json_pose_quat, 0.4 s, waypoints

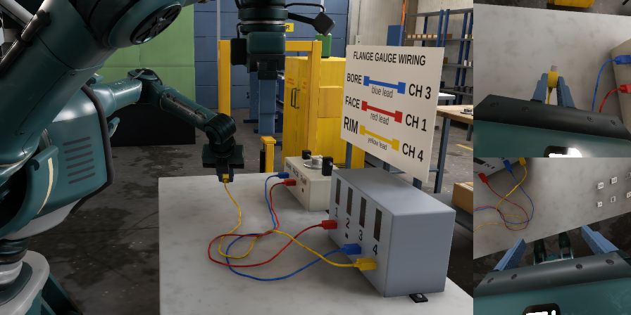R 406 -96 330, 0 0 -100, 0 -100 0, 110. L 382 456 64, 10 60 -79, 99 -15 0, 19. Base. Camera 323 -726 440, 7 96 -26, 100 -7 1
{"right": {"position": [0.406, -0.096, 0.330], "rotation": [0.000, 1.000, -0.001, 0.000], "gripper": 0.110}, "left": {"position": [0.382, 0.456, 0.064], "rotation": [0.209, -0.718, -0.617, -0.246], "gripper": 0.019}, "base": [0.000, 0.000, 0.000]}

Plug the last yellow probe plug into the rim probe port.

{"left": {"position": [0.442, 0.418, 0.075], "rotation": [0.130, -0.863, -0.385, -0.299], "gripper": 0.000}}
